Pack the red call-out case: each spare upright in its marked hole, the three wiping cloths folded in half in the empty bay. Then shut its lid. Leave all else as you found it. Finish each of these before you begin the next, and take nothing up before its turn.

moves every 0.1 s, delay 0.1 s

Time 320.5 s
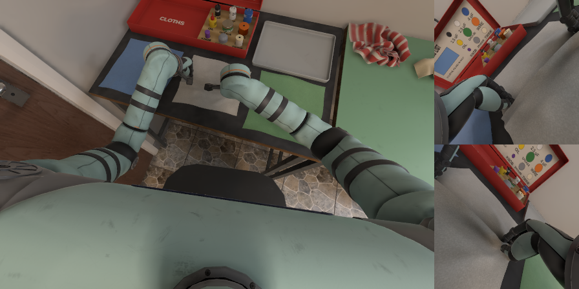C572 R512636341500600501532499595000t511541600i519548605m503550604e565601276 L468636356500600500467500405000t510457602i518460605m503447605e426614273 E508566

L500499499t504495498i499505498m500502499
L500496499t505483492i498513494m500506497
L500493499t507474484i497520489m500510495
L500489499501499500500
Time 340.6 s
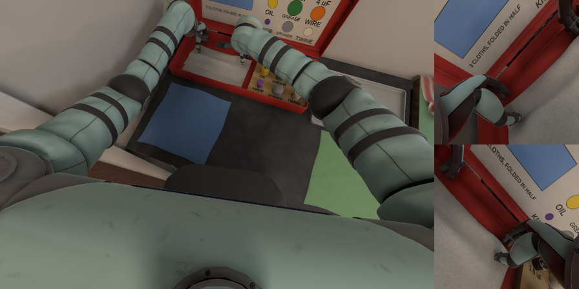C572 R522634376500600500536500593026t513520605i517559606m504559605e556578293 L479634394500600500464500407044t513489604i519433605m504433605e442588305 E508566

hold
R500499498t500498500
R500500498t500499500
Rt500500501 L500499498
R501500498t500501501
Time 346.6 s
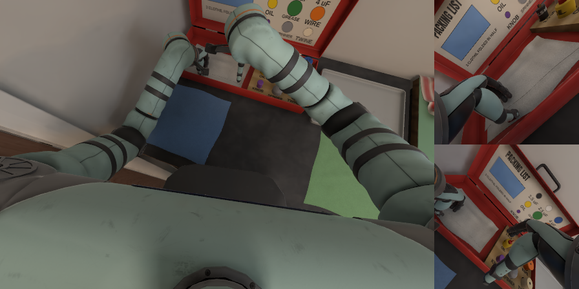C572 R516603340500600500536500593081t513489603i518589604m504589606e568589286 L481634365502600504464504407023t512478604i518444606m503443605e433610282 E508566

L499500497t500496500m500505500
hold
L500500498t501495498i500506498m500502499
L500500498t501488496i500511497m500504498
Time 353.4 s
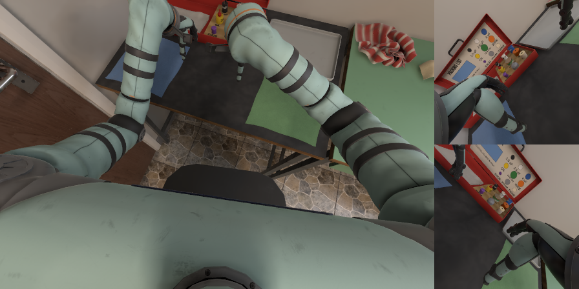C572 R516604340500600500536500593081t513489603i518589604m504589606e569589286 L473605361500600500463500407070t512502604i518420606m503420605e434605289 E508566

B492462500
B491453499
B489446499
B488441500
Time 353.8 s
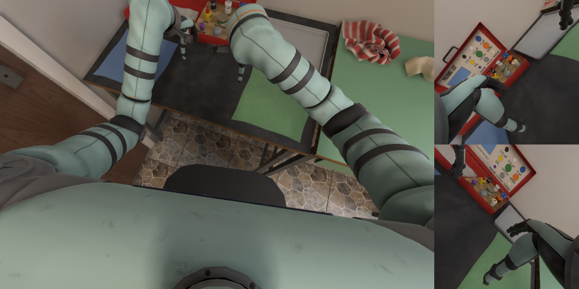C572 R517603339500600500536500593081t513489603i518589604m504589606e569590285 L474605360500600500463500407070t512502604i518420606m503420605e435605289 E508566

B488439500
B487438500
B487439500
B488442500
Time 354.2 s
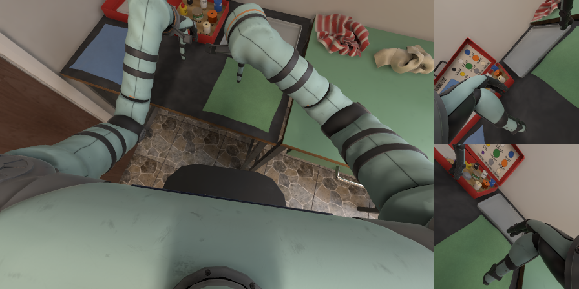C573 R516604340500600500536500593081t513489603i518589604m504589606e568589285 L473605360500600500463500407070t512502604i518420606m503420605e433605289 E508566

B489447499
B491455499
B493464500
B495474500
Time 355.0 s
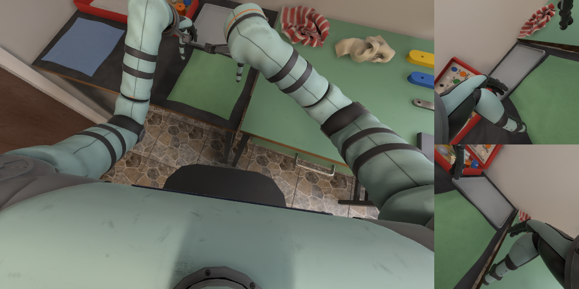C572 R515603340500600500536500593081t513489603i518589604m504589606e566589286 L472605361500600500463500407070t512502604i518420606m503420605e432605289 E508566

hold
hold
R502500499t500502500i500495501m500499499 L502500499
R500504500t500505501i500492501m500495499 L500503500
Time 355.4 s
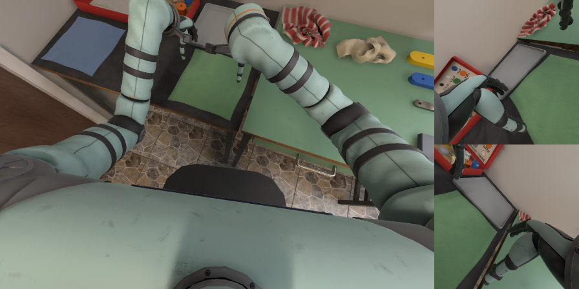C572 R516603340500600500536500593081t513489603i518589604m504589606e568589285 L473605360500600500463500407070t512502604i518420606m503420605e434605289 E508566

R498508502t500506501i500493501m500495500 L497507500
R497511503t500506501m500494500 L497511501
R497514504t500507501i500497500m500498500 L497514502
R498516504t500513502i500492501m500496501 L498515502501499500500
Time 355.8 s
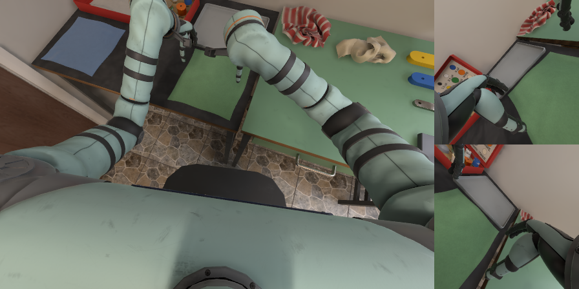C572 R515608341500600500536500593074t513496604i518581605m504584605e568590285 L472609361500600500463500407070t512502604i518420606m503420605e432606288 E508566

R498517504501499500500t500503500i500499500m500498500 L498516501
R498517505t500497499i500503499 L498517501
R498517505i500504499 L497517502
R497518504 L497517501
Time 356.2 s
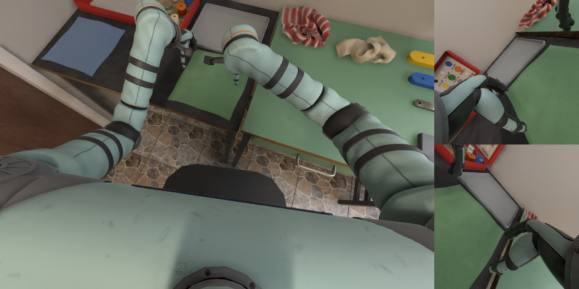C572 R514616344501600500536500593065t513502605i518578606m504580605e568590285 L471617362500600500464500407070t512502604i518420606m503420605e430608285 E508566

R498519503 L498517501501499500500
R499519502 L499517500
R499518501 L499517500
R499517500e502500500 L499517500
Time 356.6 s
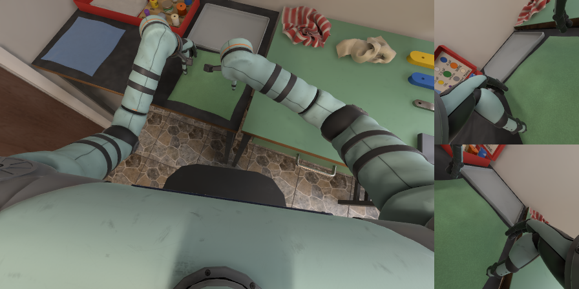C572 R513625346501600500536500593070t513498604i518580605m504580605e568591284 L470625363500600501465501406070t512502604i518420606m503420605e428609282 E508566

R500516500 L500515499
R501513500 L500512499
R500509499 L501507499
R500505499 L500504499
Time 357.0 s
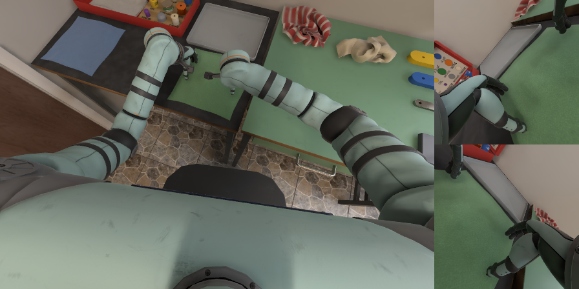C572 R513633346500600500536499593070t513498604i518580605m504580605e568592284 L470633363500600501465501406070t512502604i518420606m503420605e427610280 E508566

L500501499
R500499498
hold
hold
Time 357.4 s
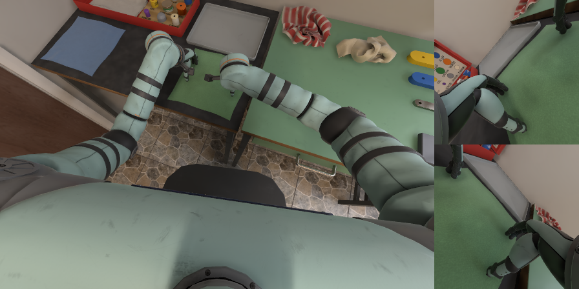C572 R512634346500600500536499593070t513498604i518580605m504580605e568592284 L470634363500600501465501406070t512502604i518420606m503420605e427611280 E508566

hold
hold
L501499499
hold
L501498499
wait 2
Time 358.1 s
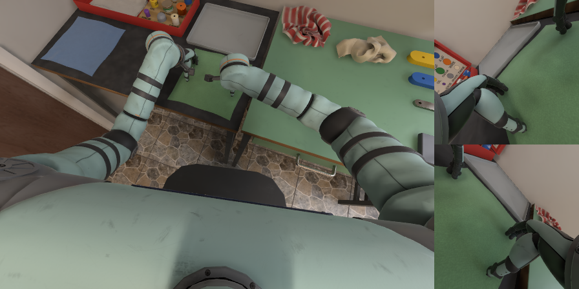C572 R512634346500600500536499593070t513498604i518580605m504580605e568592284 L470634363500600501465501406070t512502604i518420606m503420605e427611280 E508566

R501499499
R501500499 L500500499
R500502499 L500502499
R500502499 L501502499
R500502499 L501502499
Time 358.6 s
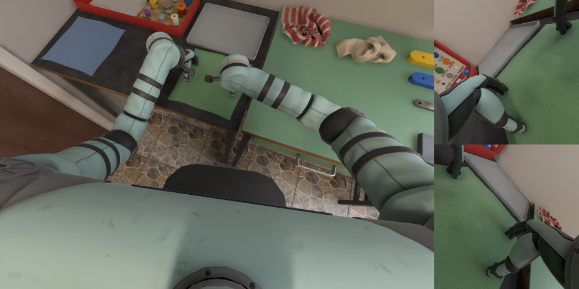C572 R512635346500600500536500593070t513498604i518580605m504581605e568592283 L470635363500600501465501406070t512502604i518420606m503420605e427611279 E508566

R501503499 L500503499
R501503499
Rm500500501
Rm499500501 Lt501500500
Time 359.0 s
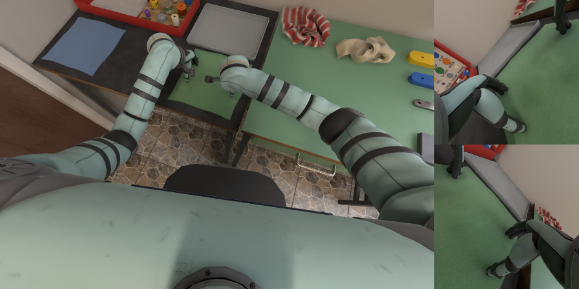C572 R513636347500600501536499593070t513498604i518580605m504581605e568592284 L470636364500600501465501406070t512502604i518420606m503419605e427611280 E508566

Rt499500500 L500503499
hold
Lm501500501
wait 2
Rt500506500i500494500m500494500 Lt500494500i500504500m500505500
hold
Rt500507500i500494500 Li500504500m500505500
Rt500503500i500494500m500499500 Lt500498501i500504500m500501501
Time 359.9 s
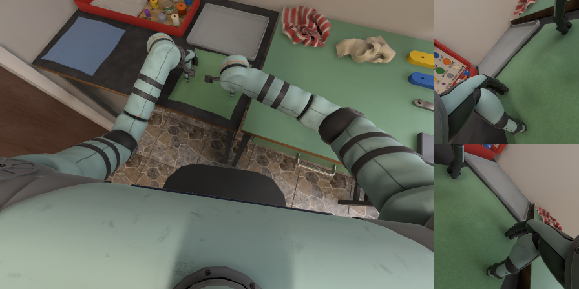C572 R512636347500600501535499594067t513498604i518576605m503580605e568592284 L470636364500600502465501406068t512502604i517423605m503420605e427611280 E508566

Ri500494500 Li500504500
Ri500494501m500499501 L500504499i500504500
R501502500 Lt501499500i500504500m501501500
Ri500495500 L500503499t501500500i500504500
R500503499 Li500505500
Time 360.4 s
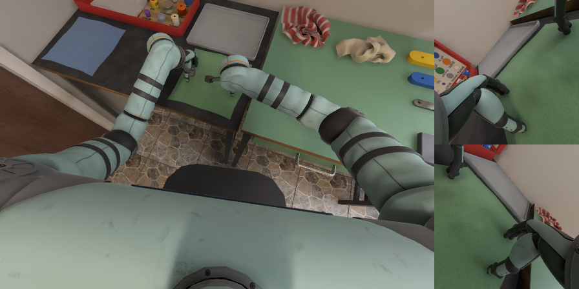C572 R513636347500600501535499593063t513500604i518571606m504580605e568592284 L470636364500600501465501406066t512502604i517428605m503420605e427611280 E508566

hold
Ri500495500
Ri500495500
hold
Ri500495500
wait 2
Rt500508501i500497500m500498500 Lt501491501m500503500
Rt501517500i500491499m500495500 Lt501482501i500510499m500506500
R501502499t501525499i500486498m500492500 L500504499t501474500i500515498m500509500
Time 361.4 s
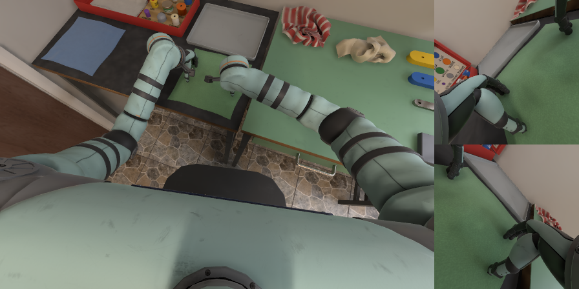C572 R512636347500600501536499593060t513501604i518569605m503580605e567592284 L470636364500600501465501406064t512502604i517429605m503421605e427611280 E508566

Rt501525498i500485498m500492500 Lt502475499i500514498m500509500
R501503501t501523496i500489497m500490499 L501503501t502474498i500509499m500508500
Rt501520496i500490498m500489499 L501503502t502475497i500506499m500507499
R501503501t501514496i500491498m500488499 Lt502477496i500506499m500507499
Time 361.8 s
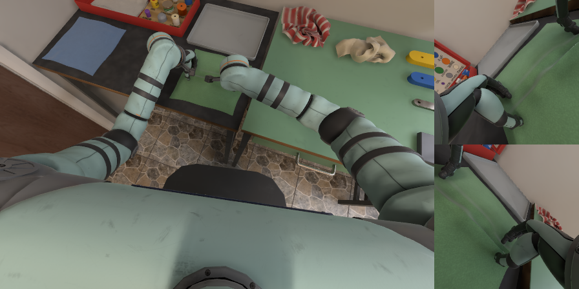C572 R513636347500600501536499593024t513526602i518552603m504572604e568592285 L470635364500600500465500406042t512491605i517445604m503430605e427611281 E508566

Rt501509498i500493499m500488499 Lt502476495i500507498m500509499
Rt500506498i499494499m500488499 Lt502477495i500507498m500508499
Rt500506498i499494499m500489499 Lt502481496i500507499m500508500
Rt501507498i499492498m500490499 Li500507499m501508499
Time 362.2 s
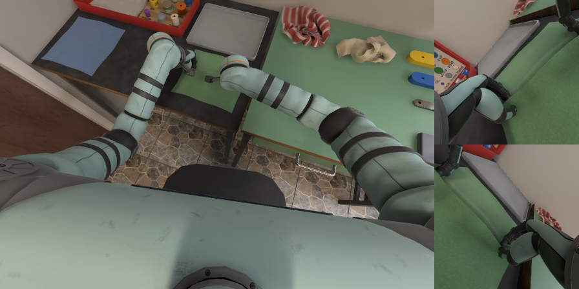C572 R513636347501600501535499594010t514533601i517546603m503564604e567592284 L470636364500600501465501406011t514469601i517453601m503438603e427611280 E508566

Rt501509497i500492497m500491499 Lt500493498i500507499m501508499
R500502497i500491497 Lt501492497i499507498m500508499
Rt501510497i500490497m500495500 Lt501491497i499508498m500506500
Rt501511496i500489497m500497500 Lt501490497i499509497m500504500
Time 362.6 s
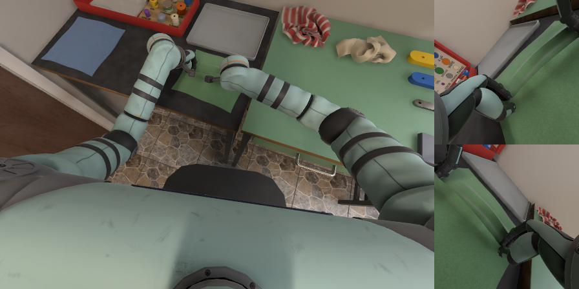C572 R513636347500600501536499593004t514534601i517546603m503555603e567592284 L470636364500600501465501406004t514467601i517455603m504447603e427611280 E508566

Rt501511496i499488496m500497500 Li499510497m500504500
Rt501512495i499487495m500497499 Lt501488496i499511496m500503500
Ri499486494m500496499 Li500512496m500503500
Rt502512495 Lt502487495i500513495m500503499
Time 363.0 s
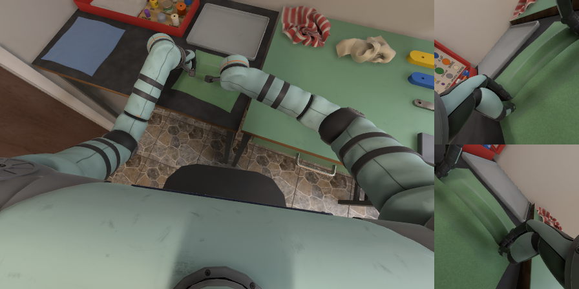C572 R512636347500600501536499593001t513535601i518546605m503552603e567592284 L470636364501600501465501406002t513467602i516455604m504451603e427611280 E508566

Lt502486495i500513495m500504499
Rt501512495 Lt502485494i500513495
hold
Rm500497499 Lt502484494i499514494m500504499
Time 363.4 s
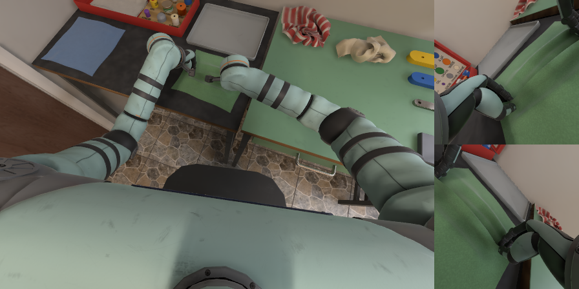C572 R513636347500600501536499593000t514536601i520545605m503551603e567592284 L470636364500600501465502406001t513468603i518457605m504452603e427611280 E508566

Rt501512495i497486494
Lt502478490i498518492m500506498
Rt501512495i495486495 L500502498t503473487i497520490m500507497
Rt501512495i493488495m500497499 L500501498t503473486i497521489
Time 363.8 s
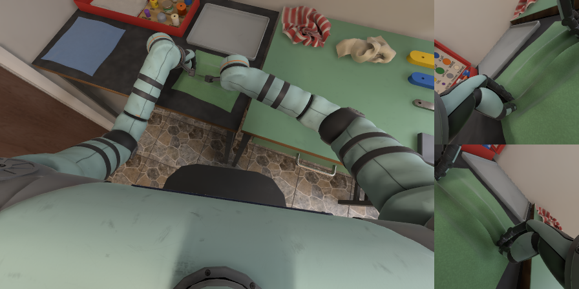C572 R513636347500600501536499593000t514537601i523543604m503550603e567592284 L470635364500600501465502406001t514469603i518458605m503454604e427611280 E508566

R501503498500499500500t502512495i495487494 Lt503472486i497522489m501507497
Ri499488495 Lm501508496
Rm501497499 Lt503471485i497522488
L500501499t503470485i497522488m501509496
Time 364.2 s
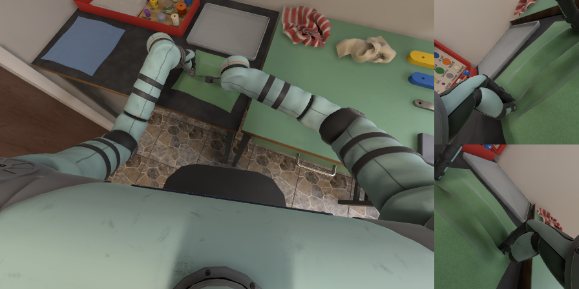C572 R513636347500600501535499594000t509540600i517538604m503549603e568592284 L470635364500600501465501406000t514469604i518458605m503454604e427611280 E508566

Rm500497500
Rt505509497
hold
Rt505509496i498491495m500497499 Lt503470484i497523487
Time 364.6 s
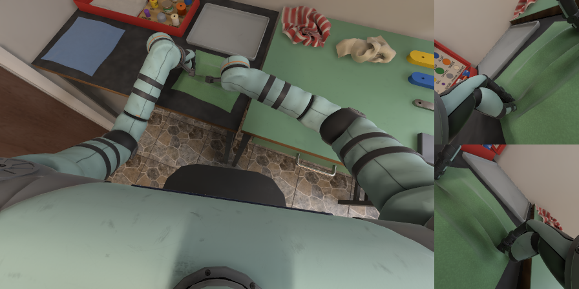C572 R513636347500600501535499594000t510542600i518537603m503549603e568592284 L470635364500600501465501406000t514468604i518458605m505454604e427611280 E508566

R500499499500500500500t503493504i500502501m500500502 L500499499
Rt503494504i500501501m500499502
Rt503496504m500498502
R500500499t503499503m500497501
Rt503500501m500496500
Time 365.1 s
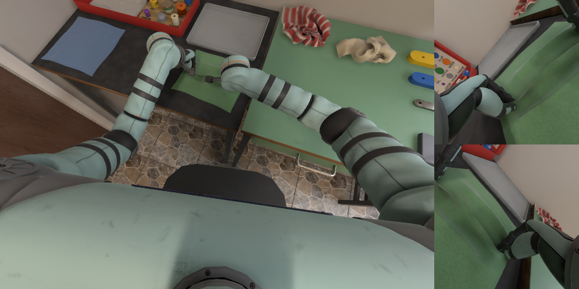C572 R513635347501600502535498594000t510540603i518540605m503547605e568592284 L470635364500600501465501406000t514468604i518458605m505454604e427611280 E508566

Rt503498501i500503500m500497500 Lt503470485i497523488
Rt504487500i500510501m500503499 Lt501483494i499510496m499499500
Rt504479499i500513500m500510499 Lt499514503i500480503m498476504
Rt505470499i500518501m501515499 Lt499537500i501456500m499463502
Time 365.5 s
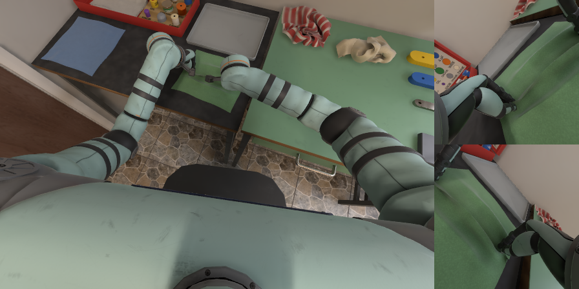C572 R513635347501600502535498594000t510539604i518543606m503547605e568592284 L470635364500600501465501406000t514468604i518458605m505454604e427611280 E508566

Rt504466498i499524499m501520500 L500499500t499544498i500457499m499460499
Rt503466498i498528498m500518501 Lt500541493i498460492m500466496
Rt503470497i498532496m500517501 Lt500521494i498477492m500476494
Rt501473496i498531494m500520500 Lt500504499i499493498m500488497
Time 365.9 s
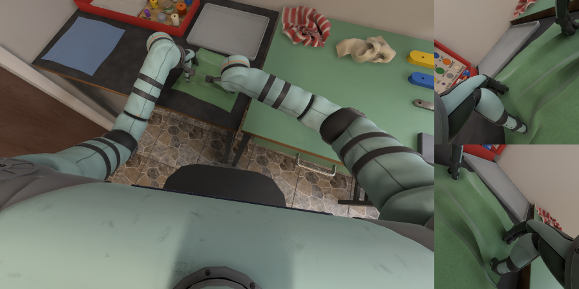C572 R513635347500600501535499594049t516505602i517567605m504566605e568592284 L470635364500600501465501406081t513509604i518415606m503412606e427611280 E508566

Rt500475494i500514499m500528499 Lt500496502i500503501m500502501
Rt497494500i501500502m500528498 L501499498t500495502m500508503
Rt496507503i502495503m499522496 L501500499m500508502
Rt497509504m500508498
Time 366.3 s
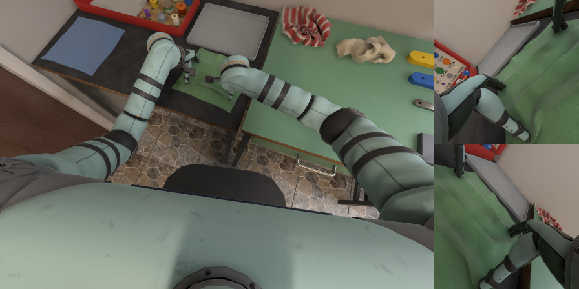C572 R513636347500600501535498594081t516480599i517593602m504592605e568592284 L470635364500600501465501406081t513512603i517410604m504406604e427611280 E508566

Rm500495501 L500499499
Rt499504502m500490503
R500500498t499504501i500499500m500491502 L500500499m500502501
R500501499 Lm500503501
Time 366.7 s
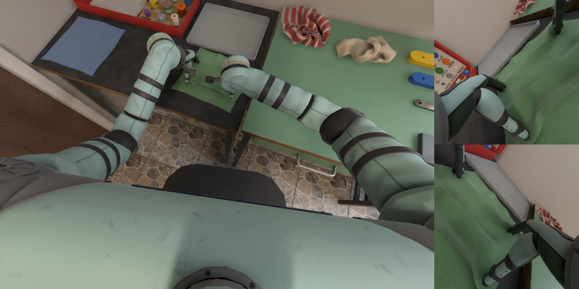C572 R513636347500600501535499594081t513487603i518590604m503595604e568592283 L470636364500600501465501406081t513511603i517410604m504409605e427611279 E508566

Rt499503501m500495501 L500500499
R501501499t499504501m500494501 Lt500499500
Lm500503501
Rm500493502
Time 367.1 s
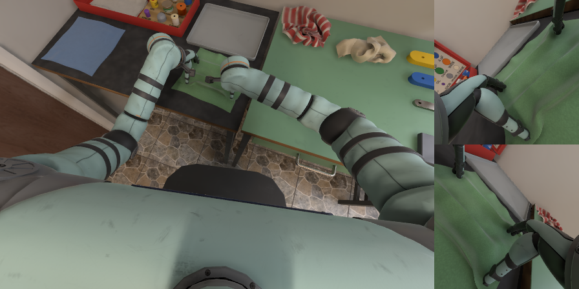C572 R513636347500600502535498594081t513488603i518589604m503594604e568592284 L470636364500600501465501406081t513511603i517410604m504409605e427611280 E508566

Rm500492502 Lm500504501
Rt500505501
Rm500491502
Rm500490502 Lm500504501
Rt500503501 Lm500505501
Rt500503501m500490502
Rm500490502 Lt500499500
Rt500504501m500490502
Rt500505501m500490502 Lt500499500
Rm500489501 Lt500498500m500505501
hold
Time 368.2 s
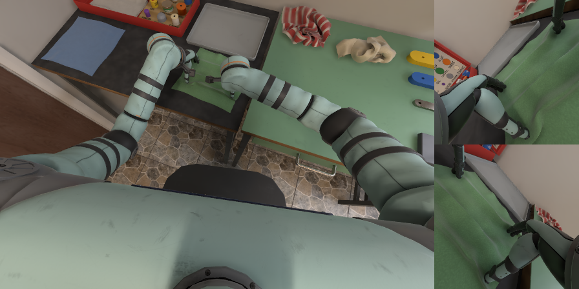C572 R513636347501600502535498594081t513491603i518589604m504590605e568592284 L470636364500600502465502406081t513509603i517410604m504409605e427611280 E508566

Rt500505501 Lt500498500m500506501
Rm500491502 Lt500498501
Rt501504501 Lt500501501
Lt500502500
Rt501502500 Lt500503499
hold
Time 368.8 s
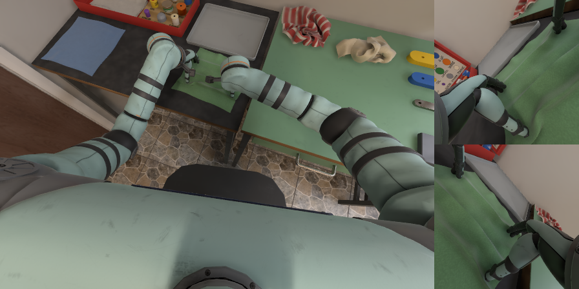C572 R513636347501600502535498594081t513493604i518589604m504589605e568592284 L470636364500600502465502406081t513508604i517410604m504411605e427611280 E508566

Lt500503499
Rm500493501
hold
Rt500501500 Lt500500501
hold
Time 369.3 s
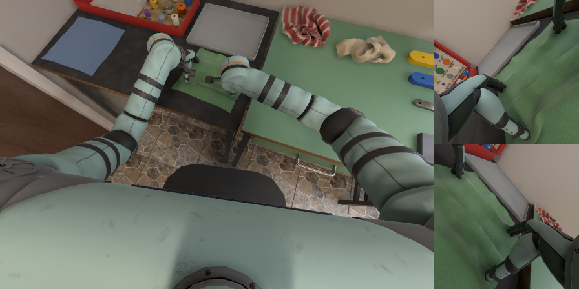C572 R513636347501600502535498594081t513493603i518589604m504589605e568592284 L470636364500600502465502406081t513511603i517410604m504411605e427611280 E508566

hold
Rm500494501
hold
Rt501501500
Rt501505501i500497501m500490501 Lm499504500
R500501498m500489501 L500499499
R500499498t500505501 L500497499
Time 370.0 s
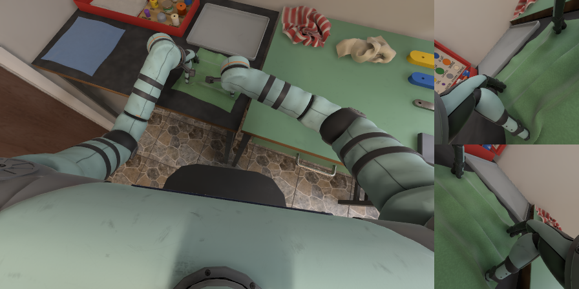C572 R513636347501600502535498594081t513493603i518588604m504588605e568592284 L470636364500600502465502406081t513511603i517410604m503411605e427611280 E508566

R500497499t500504501m500490501 L500494500m500503501
R500495499499500501500 L501492501m500500501
R501494501t500499501 L503493503m501497500
R503495503499500500500t499497500m500504499 L504496504
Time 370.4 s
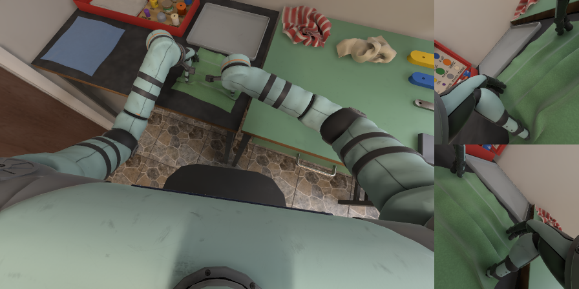C573 R513634347500600501535499594073t513497604i518586605m504578606e568592283 L471634364500600501465501406081t513511603i517410604m503413606e427610280 E508566

R503498503t499497500m500507499 L504500505499500500500m500497499
R502501502t500498500m500507499 L503502504
R501503501500501501500 L502503502m500499500
R501502499 L501502500
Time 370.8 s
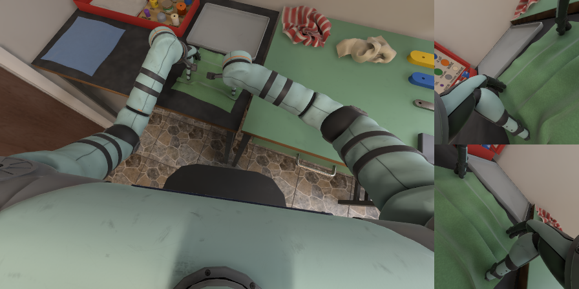C572 R514635348500600500535500594080t513493604i518586605m504585605e568591284 L472634366500600500465500406081t513511603i517410604m503410605e429609283 E508566

R500500498500500500500
hold
hold
hold
R501500499 L500500499
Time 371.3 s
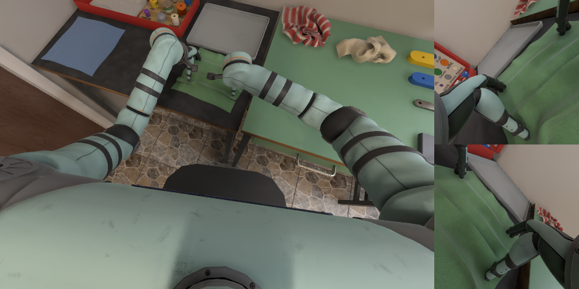C572 R514635348500600500535500594080t513493604i518586605m504586605e568592284 L472635367500600500465500406081t513511603i517410604m503410605e429609283 E508566

R501502499 L500501499
L500501499
R500503499m499500501 L501502499
Rt499500500 Lm500501500
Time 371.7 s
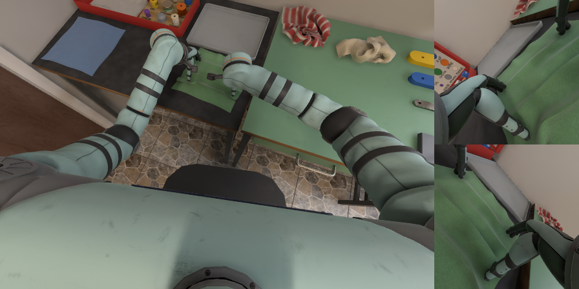C572 R514636349500600501535500594080t513493604i518586605m504586605e568592284 L472636367500600501465501406081t513511603i517410604m503409605e429609283 E508566

Rm499499501
Rt500499500
R501502499t500499500 L500502500m501502501
hold
Lm501502501
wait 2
Rt500505500i500493500m500495500 Lt500495502i500510502m500507501
hold
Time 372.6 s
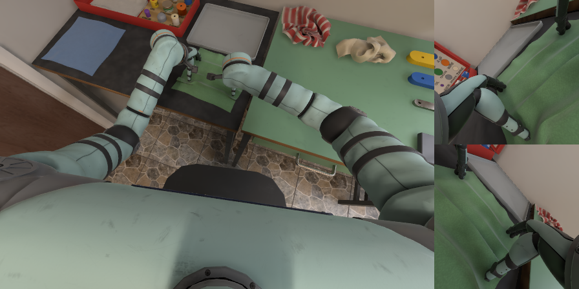C572 R514635349500600501535499594080t513493604i518586605m503586605e568592284 L472636367501600501465501406081t513511603i517411604m503410605e429609283 E508566

R501503499t500506500i500494500
Rt500506500i500494500m500494500 L500501499t500494501i500505500m500507501
Rt500506500i500494500m500493501
Rt500507500i500494500 Lt500493501i500505500
